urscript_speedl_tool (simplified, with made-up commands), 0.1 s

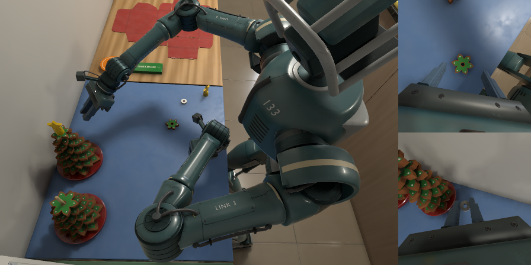R -351 734 541, -61 70 -36, -52 -2 86, 23. L 66 772 425, -7 96 25, 96 0 30, 83. Base. Camera 829, 5 84 55, 100 -6 0

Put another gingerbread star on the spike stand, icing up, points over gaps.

right: speedl(in_tool([0.120, -0.216, -0.103, 0.03, 0.03, -0.10]), a=5)
right: rq_move(221)
left: speedl(in_tool([0.000, 0.000, 0.000, 0.00, 0.00, 0.00]), a=5)
left: rq_move(64)
set_base([0.000, 0.000, 0.00])
